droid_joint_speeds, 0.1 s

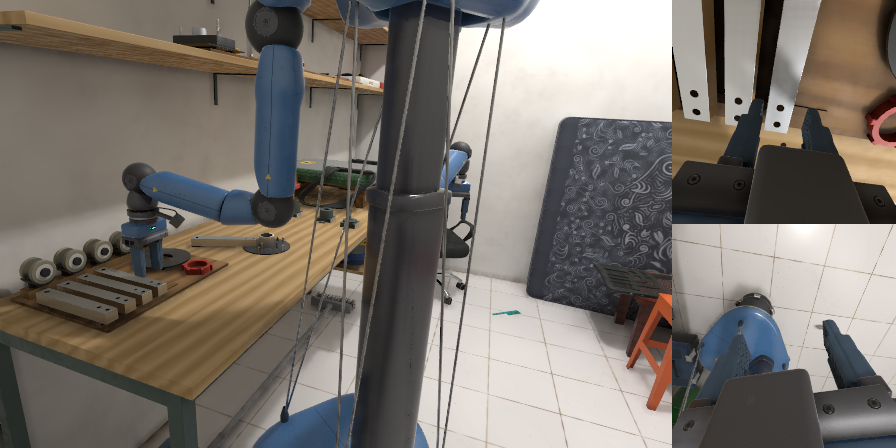R joints 69 -2 115 0 -113 -34, 200 -523 128, 0 0 -100, -57 -82 0, 76. L joints 49 -6 109 0 -103 -12, 291 455 75, 0 0 -100, 59 -81 0, 42. Torso joints 720. Base. Camera -716 576 483, 80 -53 -29, -54 -84 5

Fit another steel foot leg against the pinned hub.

[0.00, 0.00, 0.01, 0.00, 0.00, 0.00, 0.19, 0.02, 0.00, -0.13, 0.00, 0.13, -0.02, 0.56, -0.001, 0.000, 0.000, 0.00]
